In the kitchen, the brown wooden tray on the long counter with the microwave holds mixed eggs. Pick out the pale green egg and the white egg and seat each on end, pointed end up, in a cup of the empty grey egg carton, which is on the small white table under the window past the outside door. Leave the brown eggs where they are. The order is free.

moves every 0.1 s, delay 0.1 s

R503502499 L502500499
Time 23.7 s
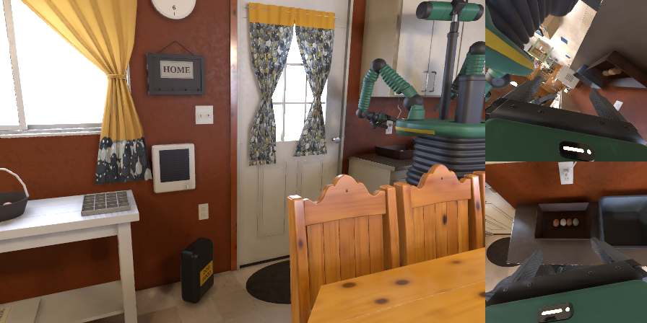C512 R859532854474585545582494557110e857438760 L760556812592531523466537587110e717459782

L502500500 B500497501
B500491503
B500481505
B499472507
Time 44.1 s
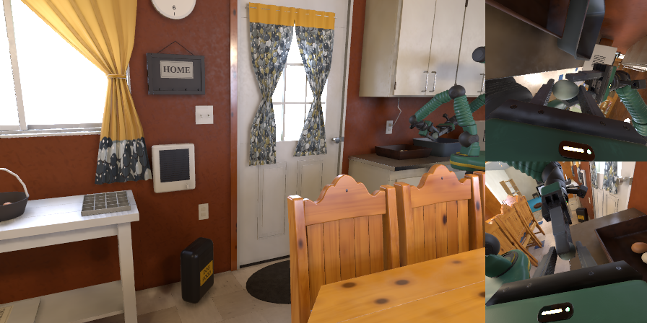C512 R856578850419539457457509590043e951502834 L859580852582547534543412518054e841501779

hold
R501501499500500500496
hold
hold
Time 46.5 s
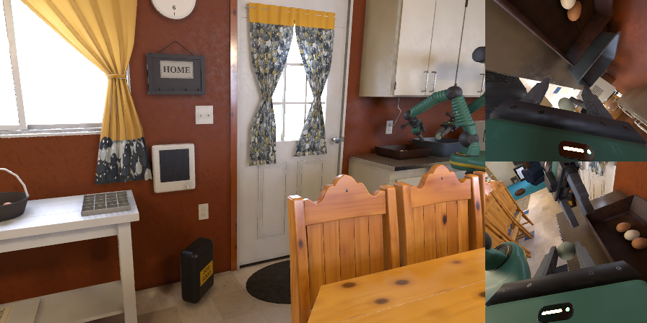C512 R868580856425559472472510595039e951498818 L841583864567563540530429563074e838503783

R526506512505507487500 L491512519487486501500
R525505512504507487500 L491511518487487501500
R524505512504507487500 L492511518487487501500
R525506512504507487500 L492511518487487502500
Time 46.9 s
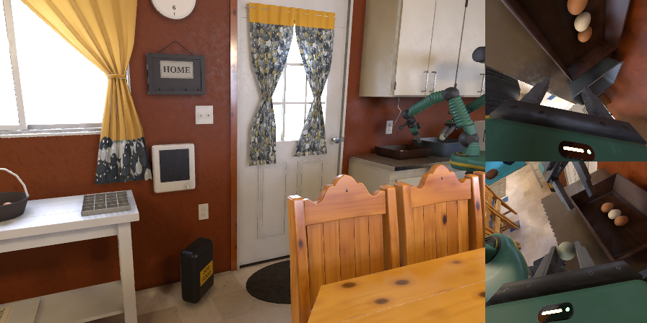C512 R879582862435574484485508598039e950497809 L837588872558572538516443581074e835505787

R527506512504508487500 L491512518487486502500
R528505512505508487500e493501482 L491511518487486502500
R526505512505507487500e493502484 L491511518486486501500
R524504511504507487500 L491512518486486501500
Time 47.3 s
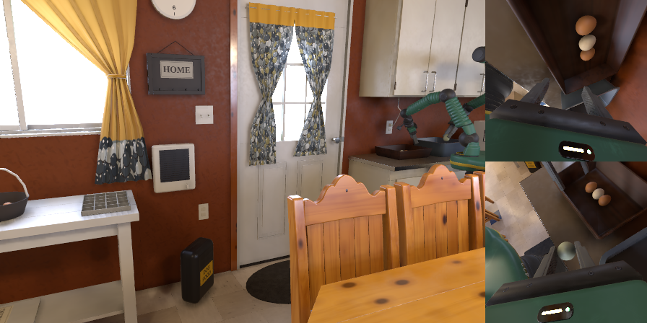C512 R890584867449586495497504600039e948498802 L833592880550580533500462592074e834508795

R520503509503506490500 L491512518486486501500
R515503506502504493500 L492511518487486502500
R510502503501502496500 L490513519487487502500
R505501501501501498500 L488515520488488501500
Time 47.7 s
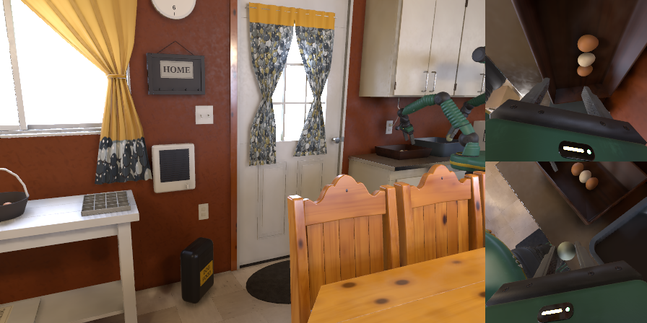C512 R896585870459591501504501600039e947498799 L829597889543587525481481596074e832513805

L485519523488488501500
L480523526489488501500
L481523525491490501500
L486518518494493501500
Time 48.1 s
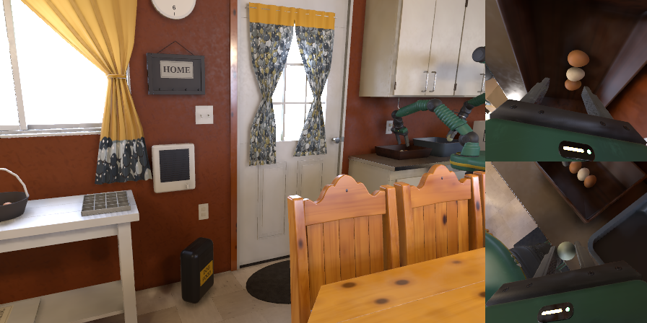C512 R897585870459591502504500600039e947498798 L821606899539591517466498594074e828527819

L493511510497496501500
L497504503
hold
hold
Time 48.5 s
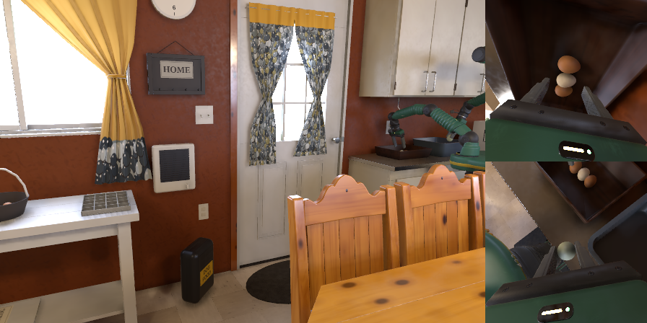C512 R897585870459591502504500600039e947498799 L819609902538591515462500593074e828532823

hold
L503504500
L504508501500500500497
L508516502
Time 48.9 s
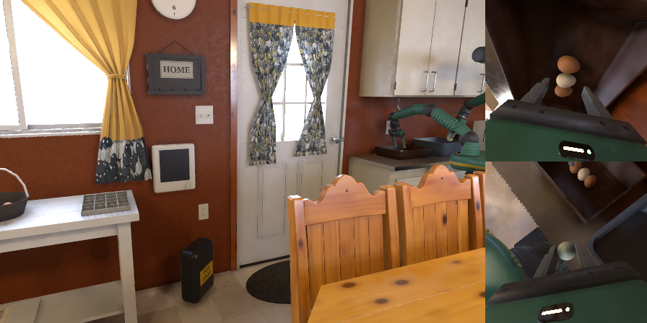C512 R897585870459591502504500600039e947498799 L820610902538591515462500593071e828532823

L510522503
L510524504500499501500
L509522504500499501496
L508518503
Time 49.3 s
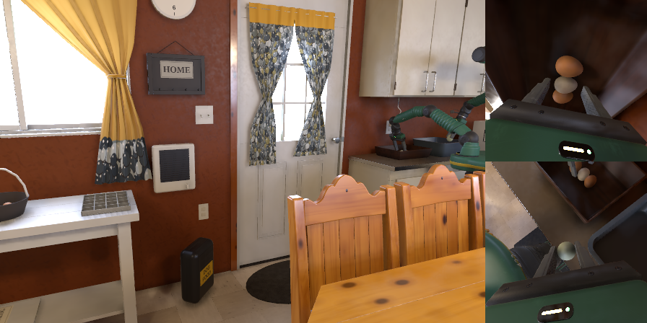C512 R897585870459591502504500600039e947498799 L824620904537592515462500592067e829534826

L507514501500500500497
L505510501
L503506500
hold
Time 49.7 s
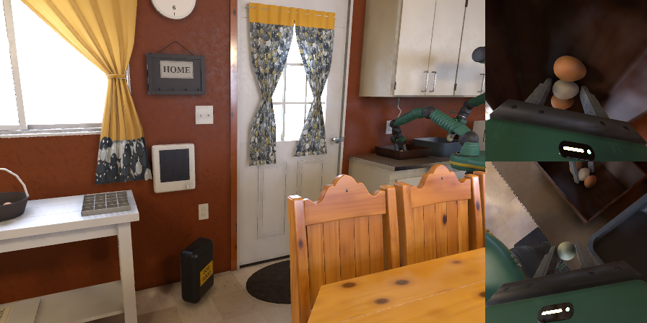C512 R897585870459591502504500600039e947498799 L826624905537592515462501592064e829536827

hold
hold
L501500499501500500496
hold
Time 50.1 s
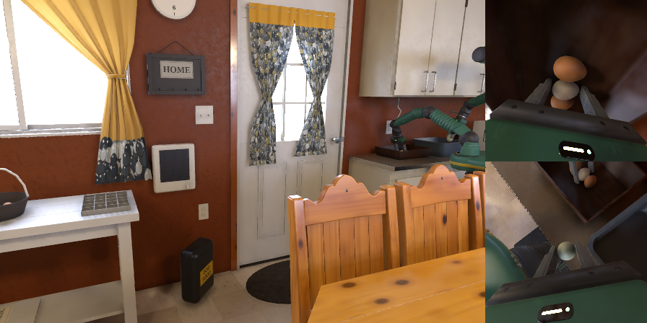C512 R897585870459591502504500600039e947498799 L826624905537592515462500592063e829535827

hold
L501501499500500500496
hold
L501501499500500500496
